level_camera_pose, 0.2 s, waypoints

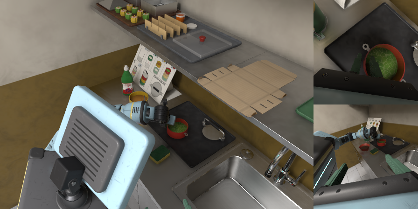R 34 718 359, -19 32 93, 98 -3 21, 110. L 69 979 996, 21 81 54, 93 0 -36, 24. Base. Camera 1037, 0 65 76, 100 0 0
R508680340481532593598497521110 L517745499521581554593500464024 B500500500

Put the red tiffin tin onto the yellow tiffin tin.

L517747499520581554594500465024
